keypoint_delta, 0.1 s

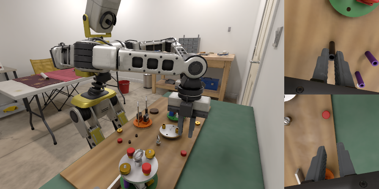R 131 281 386, 0 100 0, 89 0 -45, 20. L 239 353 780, 0 100 0, -87 0 49, 12. Base. Camera 424, -1 36 93, 100 2 0

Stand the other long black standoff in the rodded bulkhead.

L500487500510500494490500506 B500500500
